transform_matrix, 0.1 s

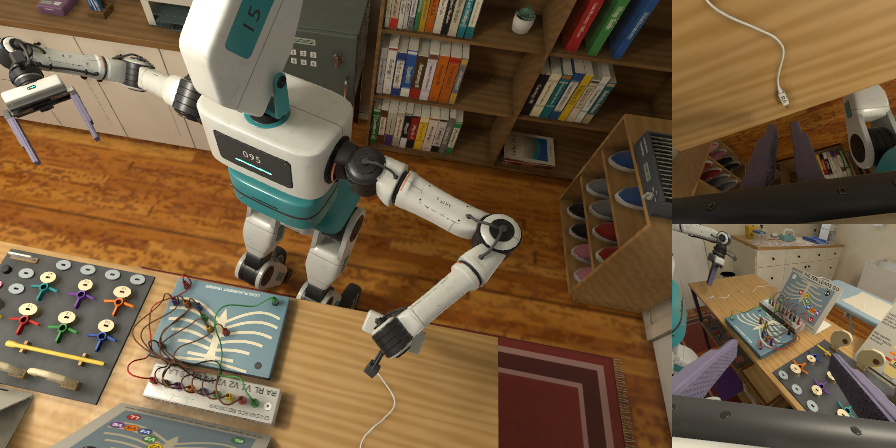R 309 -432 353, 42 79 -44, 88 -47 0, 128. L 238 437 102, -44 -3 -90, 6 -100 1, 20. Base. Camera 639 459 1145, -48 -24 -84, -47 88 2
right matrix: 0.208 0.883 0.420 0.309 0.388 -0.469 0.794 -0.432 0.898 -0.002 -0.440 0.353; gripper: 0.128
left matrix: 0.896 0.061 -0.440 0.238 0.050 -0.998 -0.035 0.437 -0.441 0.009 -0.897 0.102; gripper: 0.020
base: 0.000 0.000 0.000

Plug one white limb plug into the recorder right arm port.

right matrix: 0.208 0.883 0.420 0.309 0.388 -0.469 0.794 -0.431 0.898 -0.002 -0.440 0.353
left matrix: 0.848 0.174 -0.501 0.237 0.146 -0.985 -0.095 0.436 -0.510 0.008 -0.860 0.086
